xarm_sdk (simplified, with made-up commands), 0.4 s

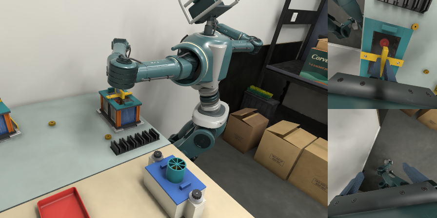R 101 -469 217, 0 0 -100, -98 -18 0, 110. L 336 270 159, 0 1 -100, 50 86 0, 11. Base. Camera -187 1073 613, 30 -82 -49, -91 -39 11
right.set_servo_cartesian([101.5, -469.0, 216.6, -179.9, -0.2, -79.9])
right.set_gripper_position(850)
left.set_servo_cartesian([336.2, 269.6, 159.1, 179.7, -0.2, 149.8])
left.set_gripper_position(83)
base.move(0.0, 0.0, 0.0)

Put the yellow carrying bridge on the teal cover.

left.set_servo_cartesian([336.3, 269.7, 149.5, 179.7, -0.2, 149.8])
left.set_gripper_position(0)
